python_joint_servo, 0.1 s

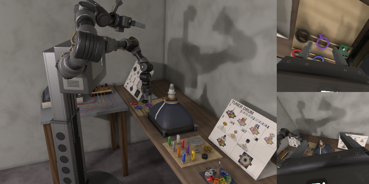R joints 122 49 -45 140 -71 7 -29, 385 -123 1495, 61 74 -29, 78 -61 8, 110. L joints 78 67 -123 105 -45 -22 -21, 382 493 821, 10 8 -99, 59 -81 0, 68. Torso joints 828. Base. Camera 599 -1378 1650, -15 92 -37, 99 15 -1
right.servo_j([2.132, 0.858, -0.777, 2.439, -1.236, 0.114, -0.507])
right.gripper.move(0.110)
left.servo_j([1.365, 1.177, -2.152, 1.841, -0.790, -0.385, -0.365])
left.gripper.move(0.068)
torso.move(0.828)
base.move(0.000, 0.000, 0.000)

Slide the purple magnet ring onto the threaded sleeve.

right.servo_j([2.131, 0.857, -0.778, 2.438, -1.236, 0.113, -0.508])
left.servo_j([1.353, 1.169, -2.153, 1.827, -0.777, -0.381, -0.378])
